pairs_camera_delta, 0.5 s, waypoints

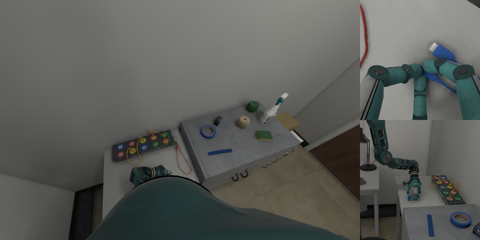R -91 373 843, 30 51 81, -90 43 6, 6, tips 0 -6 148, 12 7 151, -12 7 151. Base. Camera 912, 0 -61 -79

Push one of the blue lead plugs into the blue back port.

position x=+0 y=-5 z=-7 rotation rx=+0.5 ry=+0.7 rz=+0.2 grip=-6 thumb thumb_x=+0 thumb_y=+1 thumb_z=-1 index index_x=-12 index_y=-7 index_z=-7 middle middle_x=+12 middle_y=-7 middle_z=-7 | base forward=+0 left=+0 turn_left=+0.0
